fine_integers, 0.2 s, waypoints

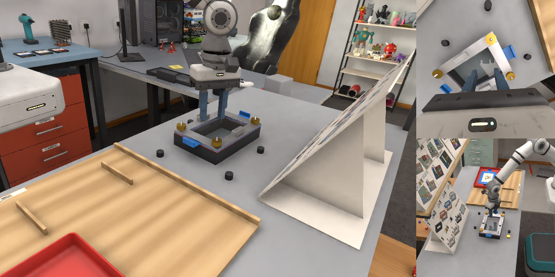R 568 325 92, 0 0 -100, -57 -82 1, 38. Base. Camera 881 -238 369, -44 77 -47, 85 52 6
56820,32462,9159,29937,-9366,-27,3830,0,0,0

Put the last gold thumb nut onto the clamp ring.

50634,39604,9120,31189,3253,-16,3830,6,1,-2
